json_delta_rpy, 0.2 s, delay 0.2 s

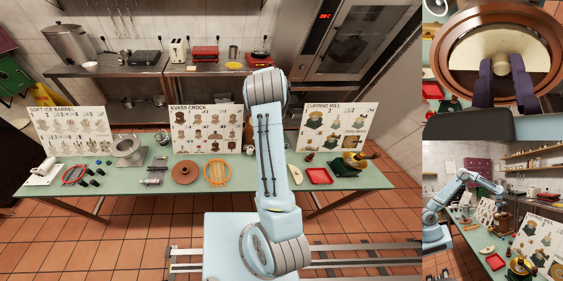R 627 -69 201, -1 -1 -100, 96 27 -1, 18. Base. Head 0 49. Camera 18 185 722, 66 0 -75, 0 -100 0

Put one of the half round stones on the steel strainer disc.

{"arm": {"position": {"x": 0.5, "y": -0.4, "z": -15.8}, "grip": 0.00}}
